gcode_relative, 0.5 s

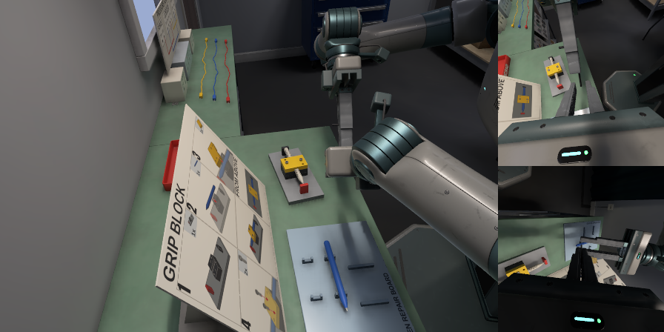R 459 199 173, -10 70 -71, -10 70 71, 3. L 446 236 143, 10 -70 -71, -99 -14 0, 24. Base. Camera 498 778 597, 22 -74 -64, -97 -21 -9

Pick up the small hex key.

T1 G91 G1 X0.0 Y0.0 Z0.0 A0.0 B0.0 C0.0 S0.5
T2 G91 G1 X-2.9 Y23.2 Z18.9 A0.9 B0.0 C0.2 S30.1
